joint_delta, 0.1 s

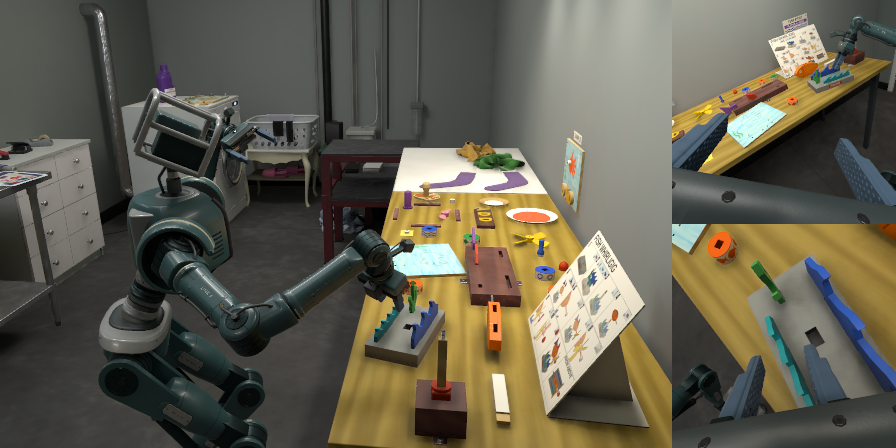R joints 64 58 -37 84 -86 91 -18, 540 -333 101, 30 48 -83, 66 -73 -18, 42. L joints -19 70 91 126 -47 83 -28, 253 327 341, 69 -67 -27, -71 -55 -44, 110. Torso joints 246. Base. Camera 283 -1549 709, 10 94 -32, 99 -12 -3

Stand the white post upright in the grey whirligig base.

R514494496488497510587500 B500500500
